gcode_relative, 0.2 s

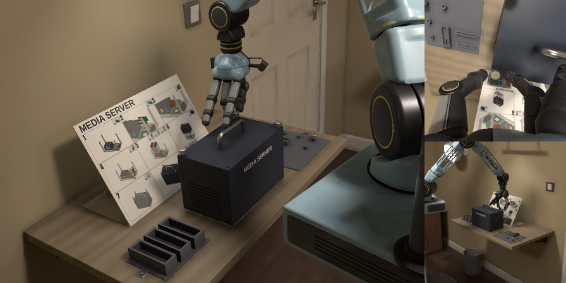R 675 -174 202, 0 0 -100, -32 95 0, 32, tips 0 -29 176, 30 124 157, 0 27 178, -30 124 157. Base. Camera -271 776 796, 66 -59 -46, -70 -71 -8

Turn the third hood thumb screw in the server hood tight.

G91 G1 X0.2 Y0.1 Z-5.8 A0.0 B0.0 C0.0 S32.5
